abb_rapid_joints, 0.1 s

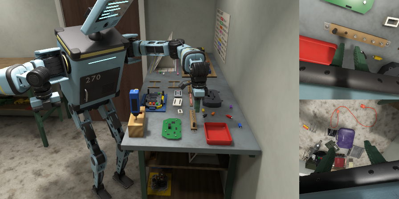R joints 126 84 -90 131 -83 96 -123, 352 -376 144, 1 0 -100, 17 99 0, 70. L joints 121 27 -103 59 -80 84 -102, 646 246 91, -1 -1 -100, -74 67 0, 23. Torso joints 418. Base. Camera 1293 -545 650, -71 54 -44, 62 78 -4
T_ROB_R: MoveAbsJ [125.8,84.3,-90.4,131.1,-82.9,96.4,-123.0], vmax, fine, tool0;
T_ROB_R: g_MoveTo 70.0;
T_ROB_L: MoveAbsJ [121.3,27.1,-103.0,58.8,-79.6,84.0,-101.7], vmax, fine, tool0;
T_ROB_L: g_MoveTo 23.4;
Set_torso [418.5];
Set_base [0.0,0.0,0.0];

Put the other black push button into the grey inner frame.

T_ROB_R: MoveAbsJ [125.9,84.1,-90.3,131.5,-82.7,96.6,-122.4], vmax, fine, tool0;
T_ROB_L: MoveAbsJ [121.4,27.7,-103.0,59.5,-79.6,83.9,-101.6], vmax, fine, tool0;
Set_base [8.1,-7.0,-3.1];
